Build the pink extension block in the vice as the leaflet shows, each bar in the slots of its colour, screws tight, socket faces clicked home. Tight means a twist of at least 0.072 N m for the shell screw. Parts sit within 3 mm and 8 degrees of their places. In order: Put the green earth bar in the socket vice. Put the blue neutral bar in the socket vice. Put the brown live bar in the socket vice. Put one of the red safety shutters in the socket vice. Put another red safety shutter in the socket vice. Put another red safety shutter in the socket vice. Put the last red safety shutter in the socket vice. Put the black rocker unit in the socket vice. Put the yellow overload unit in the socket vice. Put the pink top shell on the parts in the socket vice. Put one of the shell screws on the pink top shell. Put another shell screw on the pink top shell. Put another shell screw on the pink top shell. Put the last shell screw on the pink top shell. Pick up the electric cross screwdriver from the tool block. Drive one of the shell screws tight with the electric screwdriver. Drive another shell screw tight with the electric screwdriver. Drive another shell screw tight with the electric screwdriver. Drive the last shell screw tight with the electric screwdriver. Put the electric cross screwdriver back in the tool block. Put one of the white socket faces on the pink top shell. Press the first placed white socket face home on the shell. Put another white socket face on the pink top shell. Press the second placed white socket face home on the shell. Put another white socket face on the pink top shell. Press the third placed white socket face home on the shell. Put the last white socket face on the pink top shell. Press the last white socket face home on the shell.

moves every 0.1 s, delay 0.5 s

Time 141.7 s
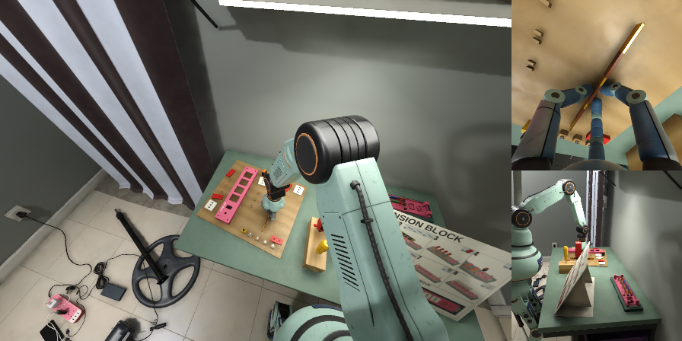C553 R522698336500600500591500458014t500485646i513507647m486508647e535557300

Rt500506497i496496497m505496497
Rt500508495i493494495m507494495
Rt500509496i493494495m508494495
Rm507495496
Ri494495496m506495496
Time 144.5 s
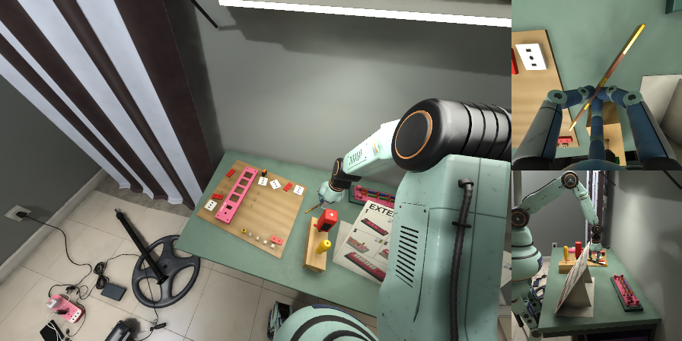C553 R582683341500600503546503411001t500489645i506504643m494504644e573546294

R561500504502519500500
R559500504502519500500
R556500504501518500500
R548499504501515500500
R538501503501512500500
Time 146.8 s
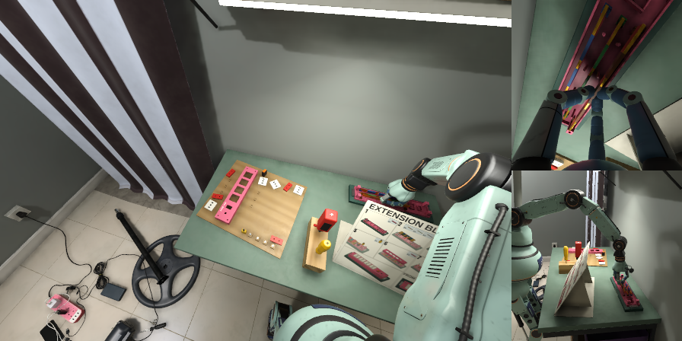C553 R653690346502600508471508405001t500489645i506504643m494504644e610570290

hold
hold
hold
hold
hold
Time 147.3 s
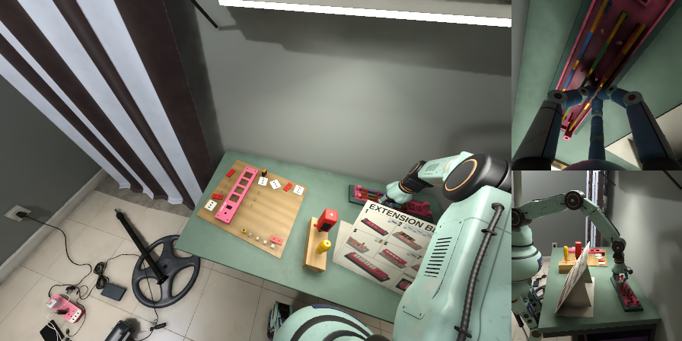C553 R653692346503600508471508405001t500489645i506504643m494504644e610571291

hold
Rt500504498i496497498m504497498
Rt500499500i499500500m501500500
Rt500498500i502501500m498501500
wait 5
R500493500
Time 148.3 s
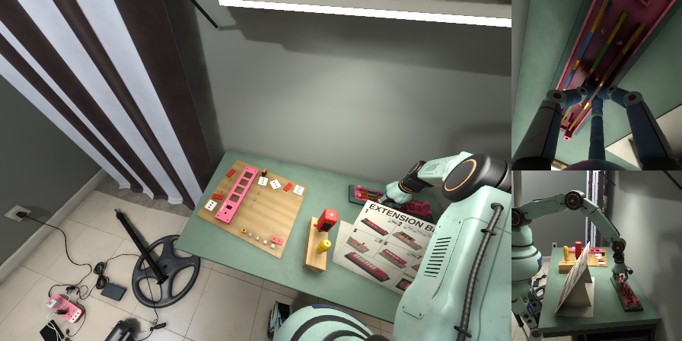C553 R653693346503600508471508405004t500487646i507505644m493505644e610572291

R499486499
R493482498499495499500t500499500i502501501m498501501
R484483498499489499500t500499501i504502502m496502502
R470490496499480499500t500498501i505502502m495502502
R458497495498472498500t500498501i504502502m496502502
R450500495497466498500
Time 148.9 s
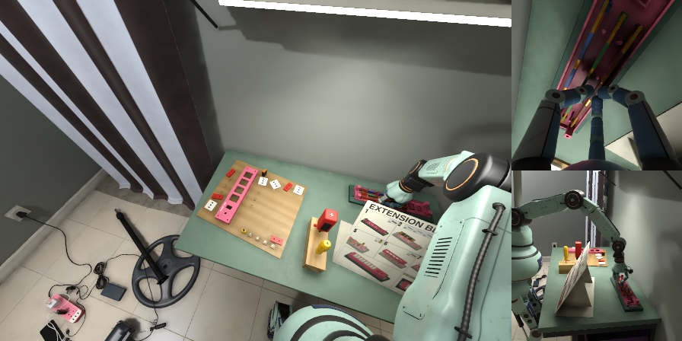C553 R652691346503600508471508405006t500487645i508506644m492505644e610571291

R446500497497464498500i502501501
R445500501498462499500m499500501
R445500506498462499500t500494500i506503500m494503500
R446500510497462499500t500491500i509505500m491505500
R447500512497463499500
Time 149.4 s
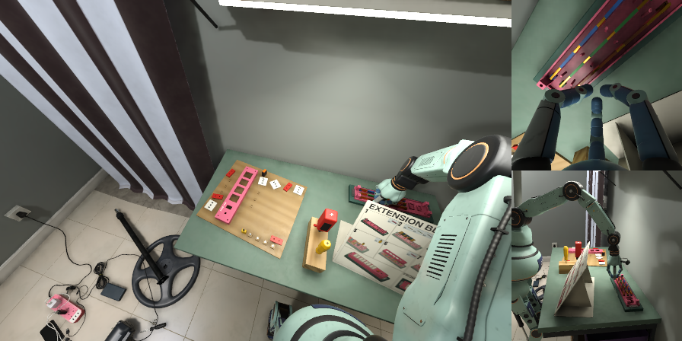C553 R638685344504600507506507400014t500485646i512508646m487508646e603560290

R446500514498462499500t500495500
R446500516498462499500
R448500517498463500500
R447501518498462500500
R448500519499463500500
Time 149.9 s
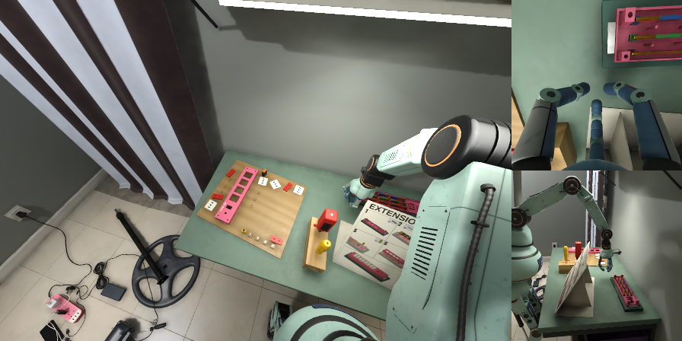C553 R608685346503600504570501428028t500478646i519511646m481511646e588553294

R447500519499463500500
R448500520499463500500
R450500519499463500500
R454500518499466501500
R460500516499472501500
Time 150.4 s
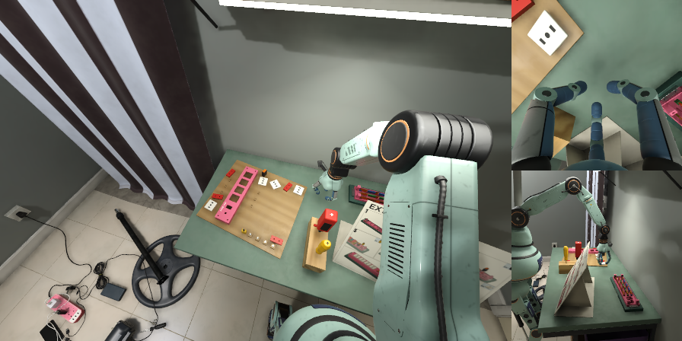C553 R579685355502600502600498492035t500475646i522513646m478513646e571554300

R468500512499478500500
R475500509500482500500
R483500506500488501500
R491500504500493501500
R496500502
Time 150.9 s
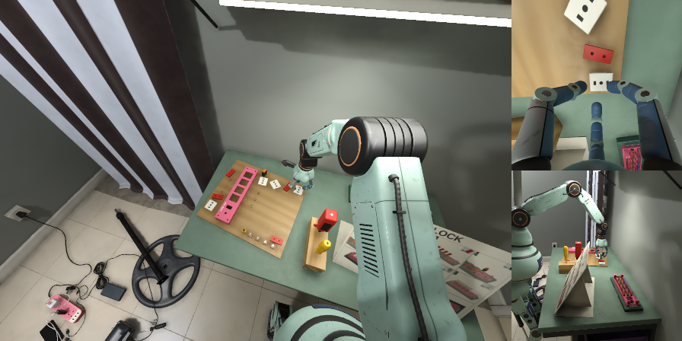C553 R553685365501600501583499556035t500475646i522513646m478513646e556559304

R499500500500499500500
R500500500
hold
hold
hold
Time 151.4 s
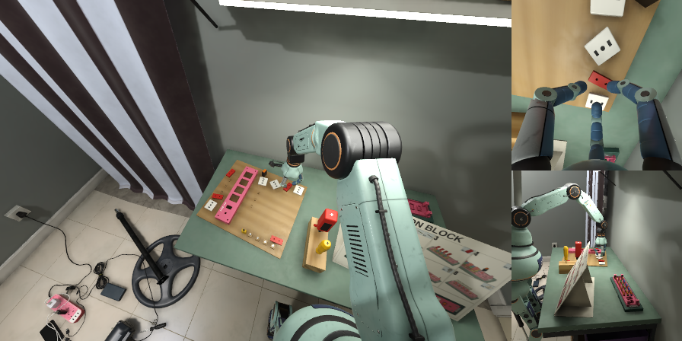C553 R542685369500600500566500575035t500475646i522513646m478513646e549563305

hold
R500506500
R500513500
R500519500
R501521500
R501519500
R500514500
R500510500
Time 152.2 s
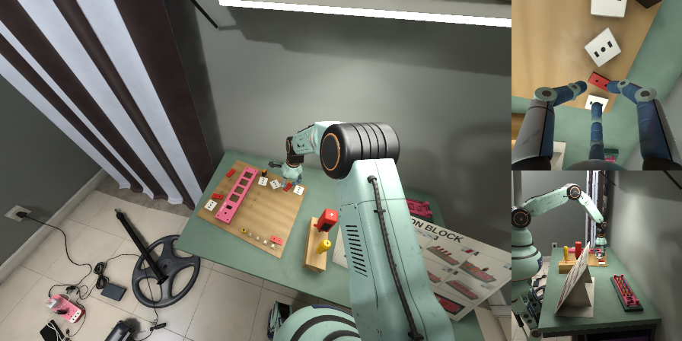C553 R542687369500600500566500575035t500475646i522513646m478513646e549563306

R500507500
R500504500
hold
hold
Rt500505500i497498500m504498500
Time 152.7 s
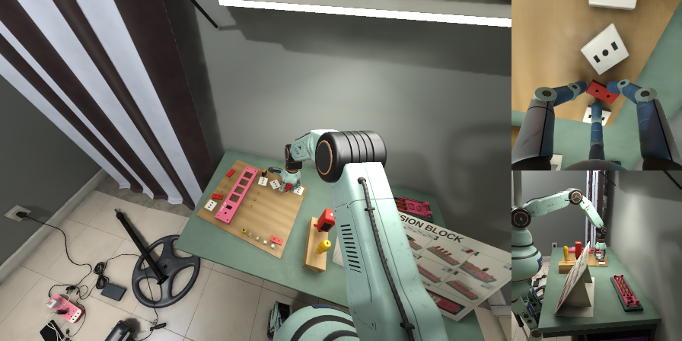C553 R542696369500600500566500575035t500475646i522513646m478513646e549570308

hold
Ri497498500
Rt500505500i496498500m504498500
Rt500505500i496498500m504498500
Rt500501499i499499499m501499499
Rt500502498i495497497m505497497
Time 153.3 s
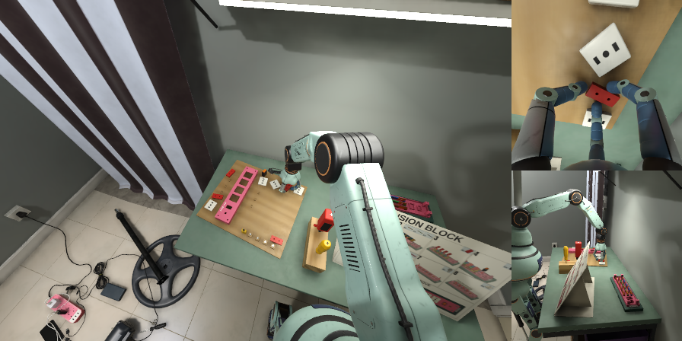C553 R543698369500600500566500575032t500477646i521513646m479512646e549572309

hold
Rt500504499i494497498m506497498
hold
Ri495498499
hold
hold
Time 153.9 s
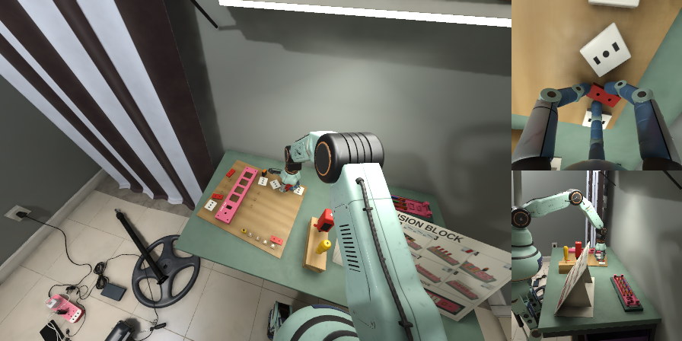C553 R543698369500600500566500575025t500480646i519511646m482510646e549572309

R500493500
R501485499
R506474498500499500500
R514467497
R531474494500497500500
R548486491500495500500
R557492489499495500500
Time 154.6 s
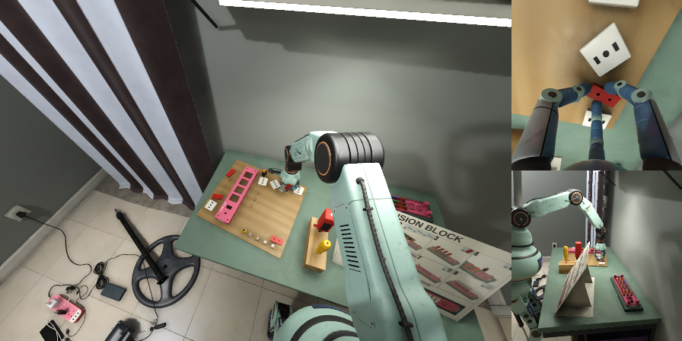C553 R543697369500600500566500575024t500481646i519511647m482510646e549571309

R560494488499495500500
R559495488500495499500
R560495488500494499500
R561495488500494499500
R560497488499494500500
